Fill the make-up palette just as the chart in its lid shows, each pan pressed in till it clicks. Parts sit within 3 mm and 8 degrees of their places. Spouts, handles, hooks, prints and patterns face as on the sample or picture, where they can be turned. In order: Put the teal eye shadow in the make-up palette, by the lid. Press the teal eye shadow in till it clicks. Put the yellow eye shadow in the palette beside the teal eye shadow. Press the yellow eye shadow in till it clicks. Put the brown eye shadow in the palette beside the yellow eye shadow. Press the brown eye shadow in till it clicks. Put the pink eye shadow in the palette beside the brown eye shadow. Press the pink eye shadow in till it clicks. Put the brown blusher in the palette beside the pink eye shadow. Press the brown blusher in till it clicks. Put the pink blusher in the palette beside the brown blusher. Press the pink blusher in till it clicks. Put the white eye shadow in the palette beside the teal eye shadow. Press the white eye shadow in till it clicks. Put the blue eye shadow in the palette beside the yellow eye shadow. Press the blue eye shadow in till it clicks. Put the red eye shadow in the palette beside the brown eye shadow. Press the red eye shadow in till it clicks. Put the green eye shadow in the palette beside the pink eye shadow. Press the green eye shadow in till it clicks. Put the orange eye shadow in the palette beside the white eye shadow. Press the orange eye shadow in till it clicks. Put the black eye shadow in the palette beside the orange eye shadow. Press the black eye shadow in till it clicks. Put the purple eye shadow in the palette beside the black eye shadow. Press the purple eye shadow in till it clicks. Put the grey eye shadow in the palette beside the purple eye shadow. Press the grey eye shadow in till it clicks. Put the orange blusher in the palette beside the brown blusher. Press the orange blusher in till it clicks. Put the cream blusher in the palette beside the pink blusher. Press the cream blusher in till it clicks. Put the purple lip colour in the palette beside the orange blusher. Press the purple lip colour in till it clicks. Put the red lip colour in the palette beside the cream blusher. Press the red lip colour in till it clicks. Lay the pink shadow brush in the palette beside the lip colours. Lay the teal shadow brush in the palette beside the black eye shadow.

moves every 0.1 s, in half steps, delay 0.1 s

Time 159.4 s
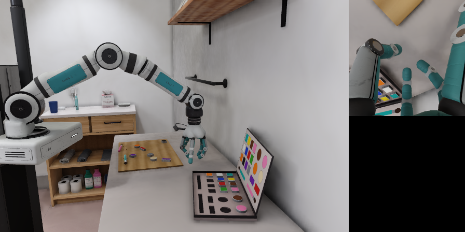C512 R521607530500600500600500510037t500473646i610465632m516522646r485522646l387464629e435495503

R453498597502488501500
R453498597502488501500
R453498597502488501500
R455498598500488500500
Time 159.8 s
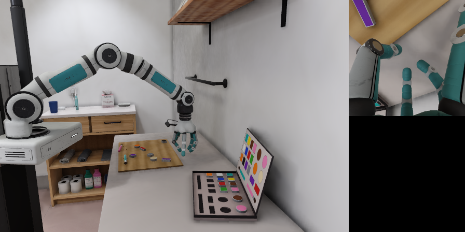C512 R510607555500600500598500520038t500473646i610465632m516522646r485522646l387464629e431495514

R453498597501490498500
R453498597503488499500
R453498597502488501500
R455498598500488500500
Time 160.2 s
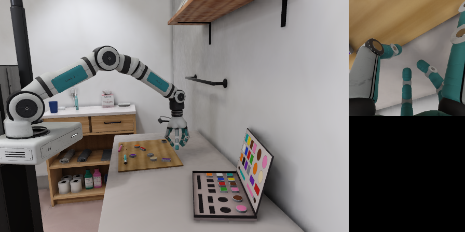C512 R501607577500600500596500528038t500473646i610465632m516522646r485522646l387464629e426497524

R455498598500488500500
R454498596502488501500
R455498594502488501500
R457498590501488498500
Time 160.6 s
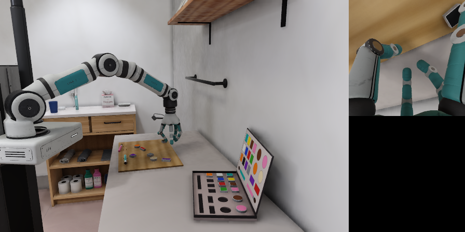C512 R492607599500600500593500537038t500473646i610465632m516522646r485522646l387464629e422503534

R460500581501490498500
R467498568502490501500
R475500550502490501500
R482502533500492500500
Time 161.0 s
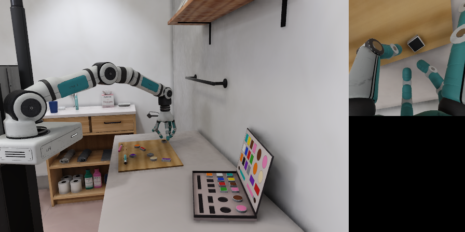C512 R484607616500600500590500544038t500473646i610465632m516522646r485522646l387464629e419513543

R490500518501494498500
R493498508
hold
hold
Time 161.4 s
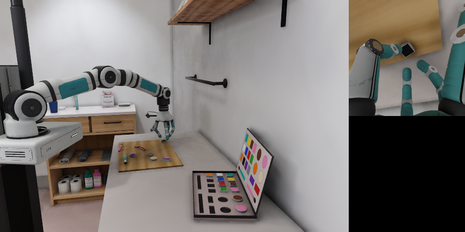C512 R483608620500600500588500548038t500473646i610465632m516522646r485522646l387464629e418517545

hold
hold
hold
R497498496
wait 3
R496514498
R496530498
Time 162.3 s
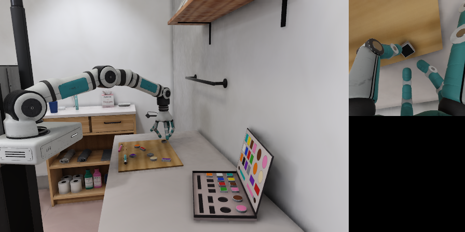C512 R483608620500600500588500547038t500473646i610465632m516522646r485522646l387464629e418516545

R496532498500498500500
R498522499t500501500i503499497m499499500r501499500
R498512499t500505500m497496500r503496500
R496508498
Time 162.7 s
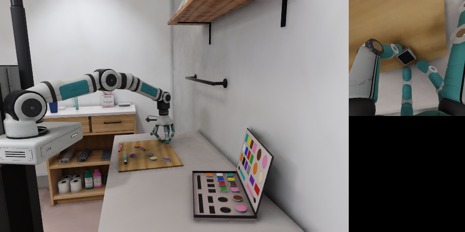C512 R483615620500600500588500548037t500473646i609465632m516522646r485521647l387464629e418520546

Rt500505500m497496500r503496500
Rt500505500m497496500r503496500
Rt500501500m499498500r501498500
Rt500502499i502499498m499498499r501498499l502501502
R497496496t500502498i501500499r501498498l505501504
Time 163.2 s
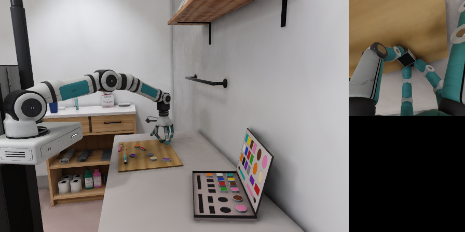C512 R482616620500600500588500548028t500478647i609465632m513518647r487518647l387464629e418521546

R497488496t500505498i499500500m498497498r502497498l506502505
R500476496m498497499l506502505
R501466489500502500500
R505462478500506500500
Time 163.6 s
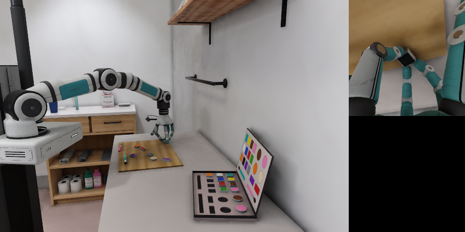C512 R483613619500600500588500548027t500479647i605466636m513518647r488517646l394465634e418519546

R514468458500508500500i503499497l502501502
R524480436500510500500
R531490414500512500500
R535496403500512500500
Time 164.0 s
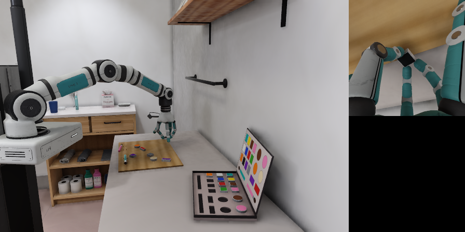C512 R487607609500600500591500542027t500479647i604466637m513518647r488517646l396466636e419510541

R538498398500510500500i504499497l500500499
R540496399500510500500
R540496399500512500500
R538498398499512502500r501497499l500499500
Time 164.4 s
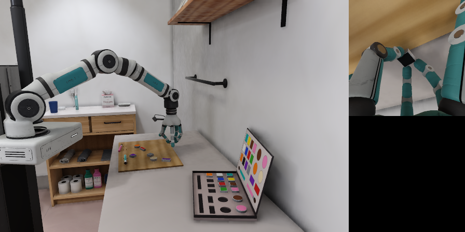C512 R495607587500600501594500535027t500479647i606466635m513518647r488517646l396467636e423500531

R538498398497512501500
R540496399498510499500
R538498398500510500500
R538498398500512500500
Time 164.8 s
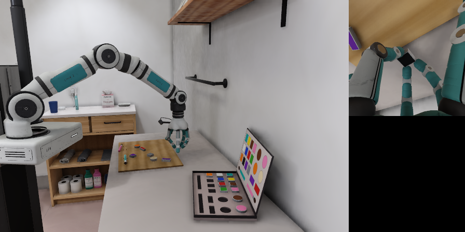C512 R504607565500600500596500527027t500479647i607465634m512518647r488517647l396466636e427495521

R539498396498512499500
R541496397498510499500
R540496399500510500500
R538498398500512500500
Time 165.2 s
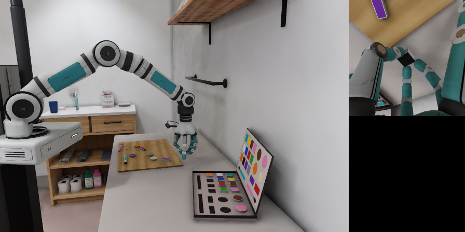C512 R513607542500600500598500518027t500479647i607465634m512518647r488517647l396466637e431493510

R538498398498512499500
R538498398498512499500
R540498399500510500500
R540498399501510498500
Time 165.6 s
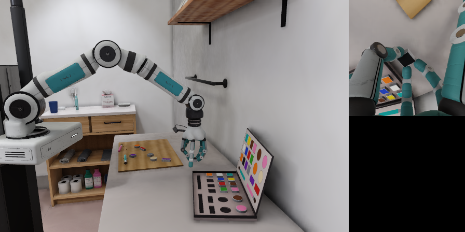C512 R521607520499600500600501510027t500479647i607465634m512518647r488517647l396466637e435493500

R537500399500512500500
R534502405498512499500
R533506415498510499500
R528512429500510500500
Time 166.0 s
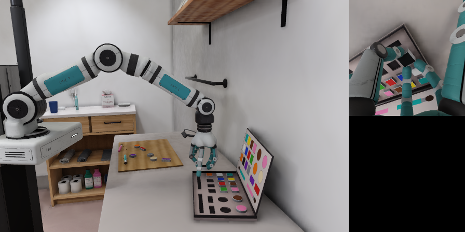C512 R529608499500600500600500501027t500479647i607465634m512518647r488517647l396466637e439497490

R518514446500510500500
R511514463499508497500
R505510478499504497500
R502506488
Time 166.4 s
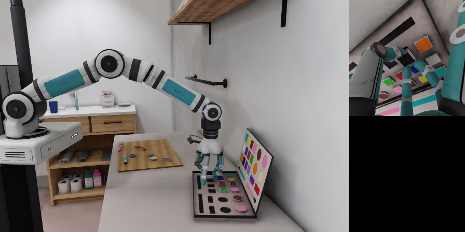C512 R533612489500600500600500495027t500479647i607465634m512518647r488517647l396466637e442502485

R500502496500502500500
Rm498496498l500501500
hold
hold
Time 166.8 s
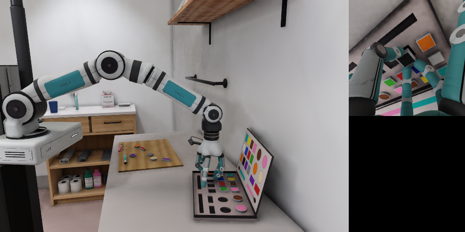C512 R534612488500600500600500494027t500479647i607465634m512517647r488517647l397466637e442504484

hold
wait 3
R497502501500498500500
R497506501500496500500
R498508499
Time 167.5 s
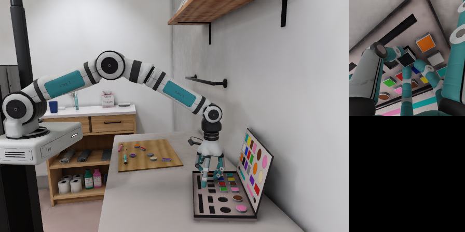C512 R534613488500600500600500495026t500479647i607465634m512517647r487517647l397467637e443504484

R498508499
R498508499
R498506499
hold
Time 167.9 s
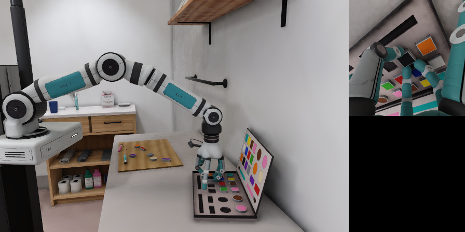C512 R534615488500600500600500496026t500479647i607465634m512517647r487517647l397467637e443505484

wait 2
R496498498t500502499m500498499r501499500
Rt500501500m500499500r500499500
R496498498t500499500m500501500r500501500
Rt500499500m500501500r499501500
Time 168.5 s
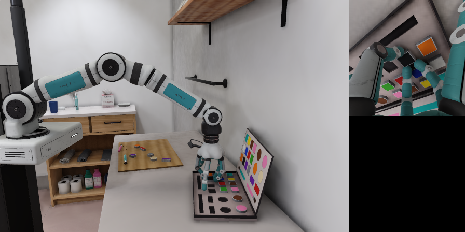C512 R534616488500600500600500496027t500478647i607465634m513518647r487518647l397467637e443505484

Rt500498500m501501500
Rm501501500r499501500
Rt500496500m503503500r497503500
hold
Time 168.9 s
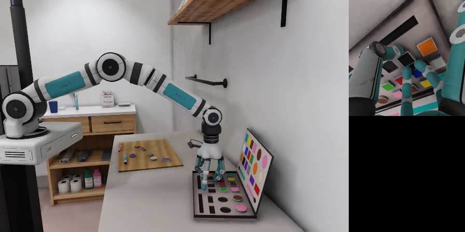C512 R534616488500600500600500496030t500477647i607465634m513519647r487518647l397467637e443505484

Rt500496500m503503500r497504500
R498496499t500502500i506498495m499498500r501499500l491497492
R498486499t500507500m496495500r504496500
R499474497t500511500m494491500r506492500
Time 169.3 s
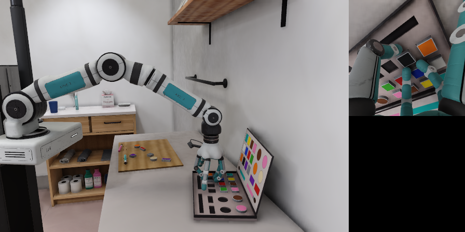C512 R533616488500600500600500496036t500474647i608465634m515521647r485520646l395466636e443505484

R498476499t500512500m493490500r507491500
R496486498t500504499m499498499r501498499
R496494498500502500500t500504498i500500499m497497498r502497498l501500501
Rt500503500i502499498m498498500r501498500l499500500
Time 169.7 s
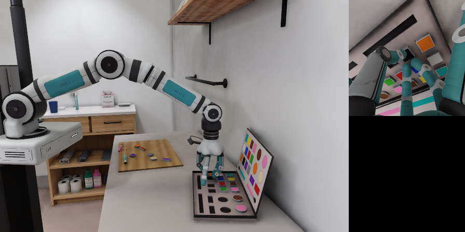C512 R533612488500600500600500496014t500486647i611464631m509512647r491513647l388464629e442503484

Rt500504501m498497501r502498501
R498500499t500503501m498497501r502498501
R498504499t500501499m499499499r501499499
R498506499t500504498i499500501m498497498r502497499l504501503
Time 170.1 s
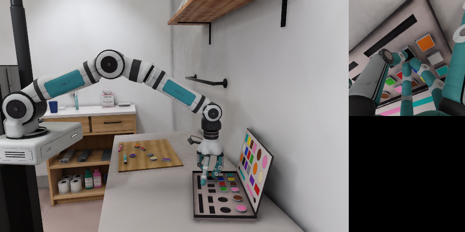C512 R533612488500600500600500495009t500489647i612463630m508510647r492511647l387464629e442503484

R498508499t500500499i500500499m499499500r502498500l501500500
R498512499t500500501r502498500
R496522498r501499500l498499498
R495534497i504499496l499499500
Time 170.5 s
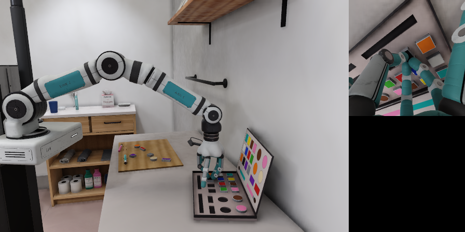C512 R534614488500600500600500495005t500490646i610464632m507508646r493509646l389464630e443504484

R495546497i504499496m499501500r502500500
R495554497t500499500
R495558497t500498501
hold
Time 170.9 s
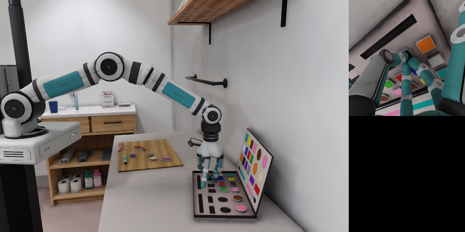C512 R534614488501600500600499495004t500491646i610464632m507508646r493508646l387463629e443506484

Rt500499501i503499497
Rt500501500i502500498m498500500r502500500l501501501
R494554499i501500500l503501502
R494544499i499500500l503501503
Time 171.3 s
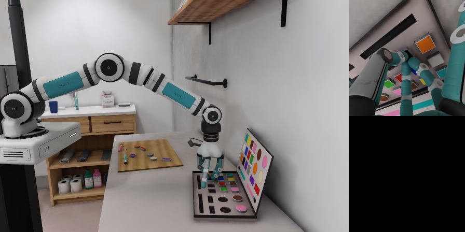C512 R534614488501600500600499495004t500490645i609464632m507507646r493508646l388463630e444506484

R494528499l505502504
R492504498i497501502l506502505
R491480500i496501503l504501503
R484464505500494500500t500496500i499501501m501503500r499503500l499500500
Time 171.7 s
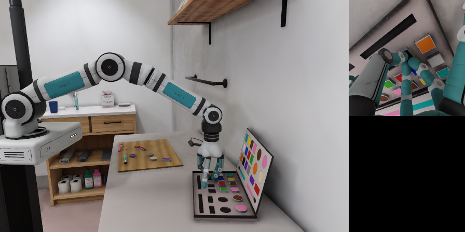C512 R534614488500600500600500495004t500490646i608465633m507507646r493508646l393465634e443505484

R473456515501488498500t500488501i504499497m506509500r494509500l495498496
R456470530501482498500t500484501i507498495m509513500r492513500l493498494
R442488543500478500500t500487501i506498495m508512501r492512501
R429498554500476500500
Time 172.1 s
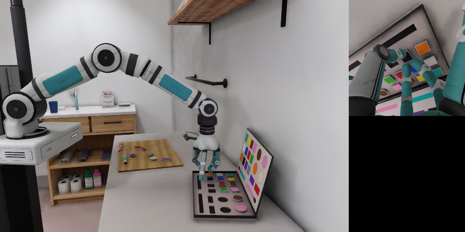C512 R529607492501600500600499503020t500481646i609465632m511514646r489514646l390464632e439496486

R419498560500476500500t500497500
R415498563500476500500r499501500
R415498563501476503500
R415500563501478503500
